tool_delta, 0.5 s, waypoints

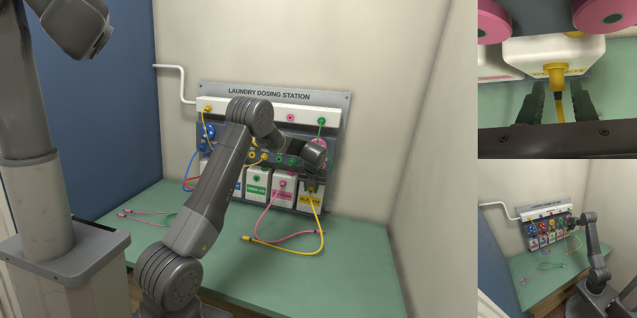R 327 501 1023, 18 86 48, 94 0 -35, 30. Base. Camera 663, 1 35 94, 100 -4 0

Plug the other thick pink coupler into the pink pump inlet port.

R451486427485498524500
